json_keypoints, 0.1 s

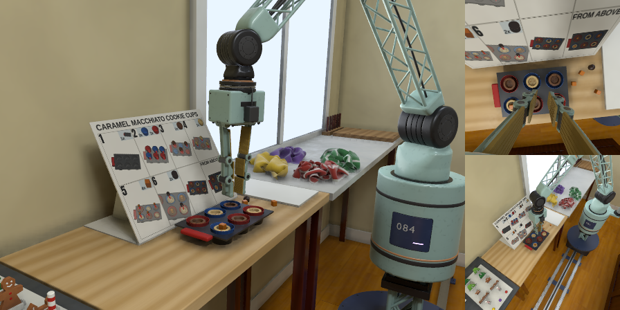R 678 -368 103, 2 0 -100, -96 26 -2, 29. Base. Camera 1518 131 397, -84 -50 -21, -52 85 2
{"arm": {"points": [675.6, -367.7, 222.7, 701.4, -374.4, 103.1, 654.0, -361.5, 102.3]}, "base": [0.0, 0.0, 0.000]}

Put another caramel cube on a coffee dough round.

{"arm": {"points": [615.5, -386.3, 222.7, 638.5, -396.8, 102.8, 593.9, -376.3, 102.6]}, "base": [0.2, 0.0, 0.000]}
